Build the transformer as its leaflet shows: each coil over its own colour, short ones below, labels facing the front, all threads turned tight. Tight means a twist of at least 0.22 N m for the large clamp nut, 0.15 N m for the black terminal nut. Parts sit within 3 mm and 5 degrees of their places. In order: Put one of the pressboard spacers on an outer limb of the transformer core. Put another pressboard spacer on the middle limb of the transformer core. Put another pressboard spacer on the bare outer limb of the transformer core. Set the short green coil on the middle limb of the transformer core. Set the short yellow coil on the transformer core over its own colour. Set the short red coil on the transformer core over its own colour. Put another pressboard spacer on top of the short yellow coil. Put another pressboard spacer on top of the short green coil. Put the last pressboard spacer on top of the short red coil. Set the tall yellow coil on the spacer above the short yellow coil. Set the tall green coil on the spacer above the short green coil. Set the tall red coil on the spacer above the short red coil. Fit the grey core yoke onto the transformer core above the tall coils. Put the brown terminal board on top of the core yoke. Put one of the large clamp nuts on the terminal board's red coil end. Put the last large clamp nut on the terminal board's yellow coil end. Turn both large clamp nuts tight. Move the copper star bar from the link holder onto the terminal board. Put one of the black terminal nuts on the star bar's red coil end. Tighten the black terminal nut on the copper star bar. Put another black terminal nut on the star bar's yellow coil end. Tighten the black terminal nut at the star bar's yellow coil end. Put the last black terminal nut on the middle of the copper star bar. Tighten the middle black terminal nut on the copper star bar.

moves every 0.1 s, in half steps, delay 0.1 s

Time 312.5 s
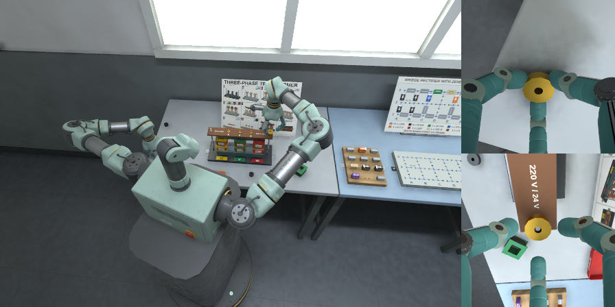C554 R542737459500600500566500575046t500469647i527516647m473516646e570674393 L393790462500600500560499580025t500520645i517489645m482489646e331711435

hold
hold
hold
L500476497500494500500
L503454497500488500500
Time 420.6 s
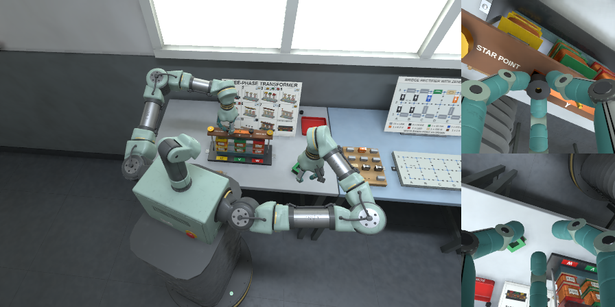C554 R570732388500600501405500531033t500475646i521512647m479513646e594690325 L492743464500600500568500573018t500517646i514491646m485492646e422676470

L494496500500640500500
L494496500500638500500
L496496502500638500500
L496496502500638500500i487512492m516507491
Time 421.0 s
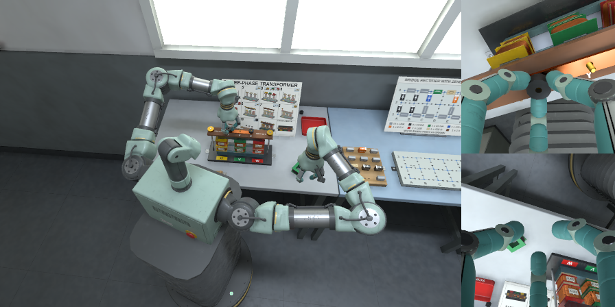C554 R570732389500600501405500531033t500475646i521512647m479513646e594690325 L492743464500600500600500493018t500518646i514491646m485492646e422674469

L496496502500638500500
L496496502501638499500
L499496501501640499500
L499496501500640500500
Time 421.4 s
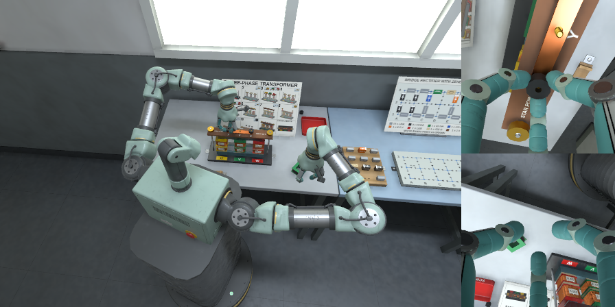C554 R570732389500600501405500531033t500475646i521512647m479513646e594690325 L492743465500600500557500418018t500518646i515492646m486492646e423673469

L499496501501638501500
L500496500500638500500
L499496499500638500500t500490496i490509494m511505495
L499496499500640500500t500497498i496503498m504502498
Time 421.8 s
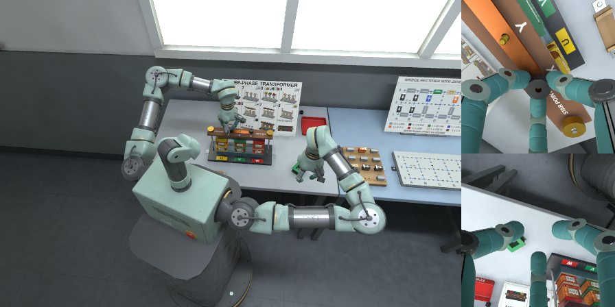C554 R570732389500600501405500531033t500475646i521512647m479513646e594690325 L492743465500600501472501404018t500518646i515492646m486492646e423672468

L499496499500632500500t500501500i501500500m499500500
L499496499500590500500t500502500i502499500m498499500
L497498497500542500500t500503500i503499500m498498500
Lt500503500i503499500m497498500
